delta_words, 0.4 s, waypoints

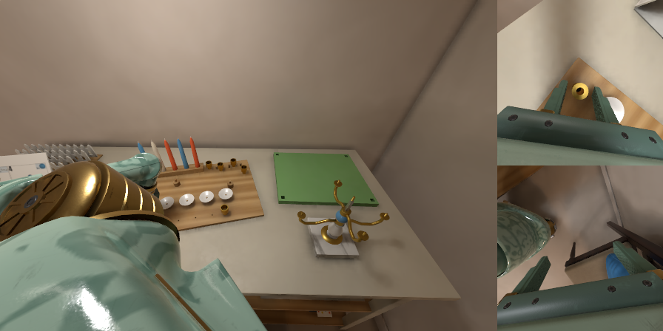R 441 618 -236, 0 100 0, 97 0 -25, 110. L -367 536 340, -34 90 -26, -61 0 79, 44. Base. Head 50 41. Camera 1390, 0 66 75, 100 0 0

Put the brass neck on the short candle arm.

R right 0 L up 1 close 25 B500500500
